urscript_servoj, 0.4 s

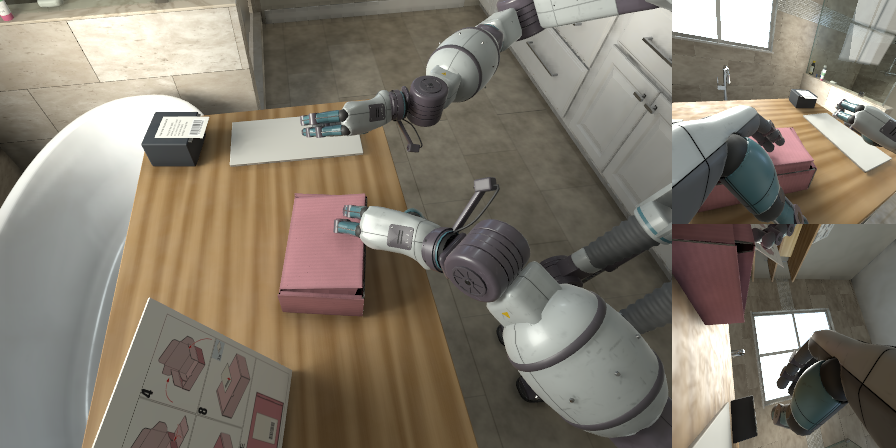R joints 40 56 -41 116 -40 -40 43, 759 -305 120, 84 -39 -37, 54 65 54, 24, tips 21 36 153, 30 80 155, 6 80 154. L joints 53 34 -40 115 51 -56 52, 663 -32 121, -9 -67 -74, -97 21 -8, 108, tips 21 6 153, 30 -122 155, 5 -123 155. Torso joints 496. Base. Camera 798 406 723, -7 -59 -81, -99 14 -2
servoj([0.7013, 0.9746, -0.7218, 2.0255, -0.6930, -0.6951, 0.7568]) # right
rq_move(203) # right
set_thumb([0.021, 0.036, 0.153]) # right
set_index([0.030, 0.080, 0.155]) # right
set_middle([0.006, 0.080, 0.154]) # right
servoj([0.9207, 0.5997, -0.6940, 2.0085, 0.8911, -0.9725, 0.9035]) # left
rq_move(23) # left
set_thumb([0.021, 0.006, 0.153]) # left
set_index([0.030, -0.122, 0.155]) # left
set_middle([0.005, -0.123, 0.155]) # left
set_torso([0.496])
set_base([0.000, 0.000, 0.0000])

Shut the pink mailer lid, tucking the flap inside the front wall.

servoj([0.7517, 0.8715, -0.6317, 1.8481, -0.5995, -0.6352, 0.9445]) # right
set_thumb([0.021, 0.035, 0.153]) # right
set_index([0.030, 0.081, 0.155]) # right
set_middle([0.006, 0.080, 0.155]) # right
servoj([0.8865, 0.6021, -0.7042, 1.9928, 0.8810, -0.9335, 0.8799]) # left
set_thumb([0.021, 0.007, 0.153]) # left
set_base([0.000, 0.000, 0.0001])
